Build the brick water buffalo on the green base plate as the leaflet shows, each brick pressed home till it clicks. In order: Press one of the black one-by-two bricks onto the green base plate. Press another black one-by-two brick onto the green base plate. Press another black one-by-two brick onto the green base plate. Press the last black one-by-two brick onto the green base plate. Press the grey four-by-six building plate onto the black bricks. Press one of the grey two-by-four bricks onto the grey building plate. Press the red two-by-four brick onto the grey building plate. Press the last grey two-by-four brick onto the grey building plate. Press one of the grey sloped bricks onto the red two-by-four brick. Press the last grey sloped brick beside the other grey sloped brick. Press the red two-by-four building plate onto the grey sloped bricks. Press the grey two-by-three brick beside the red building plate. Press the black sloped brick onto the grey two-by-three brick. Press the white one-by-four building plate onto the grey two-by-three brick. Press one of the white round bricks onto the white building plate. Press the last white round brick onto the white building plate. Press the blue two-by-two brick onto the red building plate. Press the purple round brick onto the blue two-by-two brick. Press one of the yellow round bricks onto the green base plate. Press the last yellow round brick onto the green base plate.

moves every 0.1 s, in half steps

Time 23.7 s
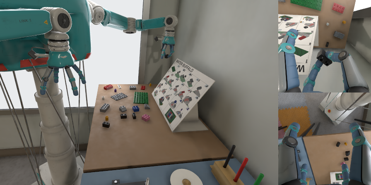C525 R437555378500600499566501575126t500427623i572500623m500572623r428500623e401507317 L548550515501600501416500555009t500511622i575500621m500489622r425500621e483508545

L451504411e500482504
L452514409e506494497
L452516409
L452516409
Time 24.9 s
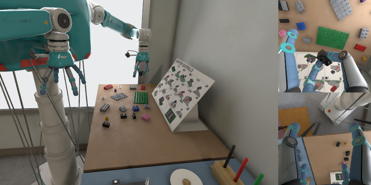C525 R437555378500600499566501575126t500427623i572500623m500572623r428500623e400507317 L506572475501600500416500554009t500511622i575500621m500489622r425500621e482517543

L473592492
L484598496498494499500
L492596498498486499500
L496578500497468496500
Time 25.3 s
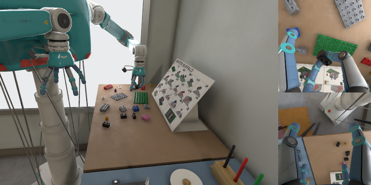C525 R437555378500600499566501575126t500427623i572500623m500572623r428500623e400507317 L503594474501600500412501547009t500511622i575500621m500489622r425500621e476528541

L498560499496452491500
L498552499497444489500
L497550501499446490500
L497544501498460492500
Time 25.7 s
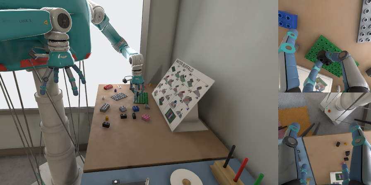C525 R437555378500600499566501575126t500427623i572500623m500572623r428500623e400507317 L503604474508600499401508514009t500511622i575500621m500489622r425500621e467540538

L498534499498476495500
L500518500499488497500
hold
hold
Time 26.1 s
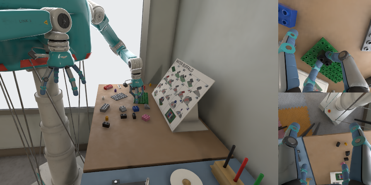C525 R437555378500600499566501575126t500427623i572500623m500572623r428500623e400507317 L503609474511599500401511502009t500511622i575500621m500489622r425500621e464543537

hold
hold
Li507500497r493500497
Li517500490r483500490
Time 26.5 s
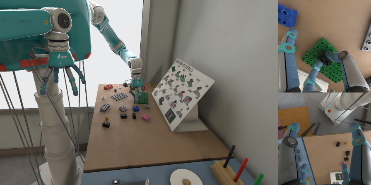C525 R437555378500600499566501575126t500427623i572500623m500572623r428500623e400507317 L503609474511599500401511502009t500511622i579500620m500489622r421500620e464543537

Li518500489r482500489
Li515500488r485500488
Li509500492r491500492
hold
